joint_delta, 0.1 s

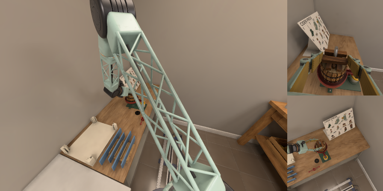R joints -16 43 113 -108 47 -27, 934 17 1037, 66 -53 -53, -63 -78 0, 94. Torso joints 155. Base. Head -20 36. Camera 62 180 1601, 76 -28 -58, -34 -94 0

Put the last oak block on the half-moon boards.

R500501500499500501513 B500500500
